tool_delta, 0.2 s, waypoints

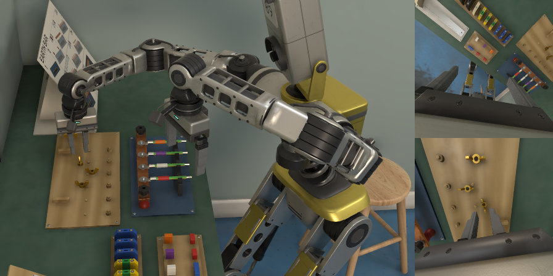R -322 1099 1462, 1 100 0, -96 1 -28, 26. L -13 840 1108, 0 100 0, -54 0 84, 110. Base. Camera 1152, 2 58 81, 100 -4 0

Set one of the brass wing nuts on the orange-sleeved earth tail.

R500501509499500497500 L500500500 B500500500
